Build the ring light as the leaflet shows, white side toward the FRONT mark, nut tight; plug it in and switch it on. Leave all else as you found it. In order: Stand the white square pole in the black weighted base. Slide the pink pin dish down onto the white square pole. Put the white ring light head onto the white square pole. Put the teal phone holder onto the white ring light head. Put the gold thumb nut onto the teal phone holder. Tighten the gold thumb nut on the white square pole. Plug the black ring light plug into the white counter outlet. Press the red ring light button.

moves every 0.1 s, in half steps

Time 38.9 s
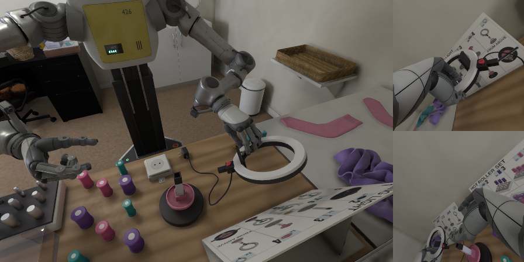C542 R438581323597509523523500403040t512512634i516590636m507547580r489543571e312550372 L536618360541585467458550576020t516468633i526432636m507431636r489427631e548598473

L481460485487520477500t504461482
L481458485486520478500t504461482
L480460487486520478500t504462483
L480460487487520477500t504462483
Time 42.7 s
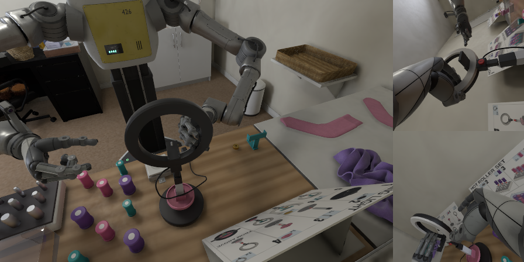C542 R438581323597509523523500403040t512512634i516590636m507547580r489543571e312550372 L499592339523497403583554518020t515469634i522433635m507432635r489428631e554580462

L499508504t504461483
L501508503t504461483
L501506503t504461483
L499506502t504461483
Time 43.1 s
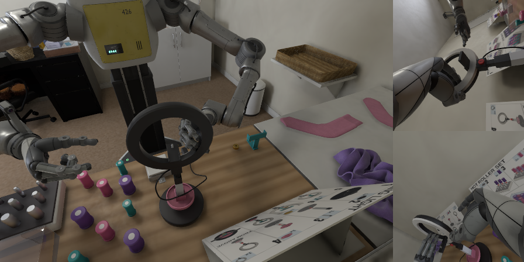C542 R438581323597509523523500403040t512512634i516590636m507547580r489543571e312550372 L499594339523497403582554518020t515469634i522433635m507432635r489428631e554581462

L499508502t504461483
L501508503t504461483
L501506503t504461483i500522491
L501506503t504461483
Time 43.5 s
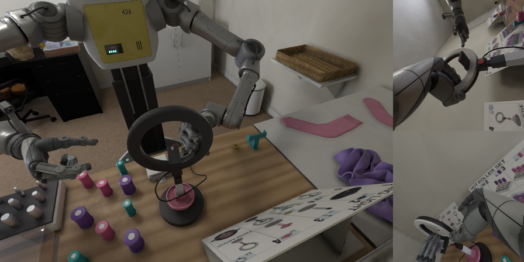C542 R438581323597509523523500403040t512512634i516590636m507547580r489543571e312550372 L499596339523497403583554518020t515469634i523433635m507432635r489428631e553582462

L499508504t504461483
L499508504t503462484i497520492
L499508502t503464484
L499508502t503464485i496519492
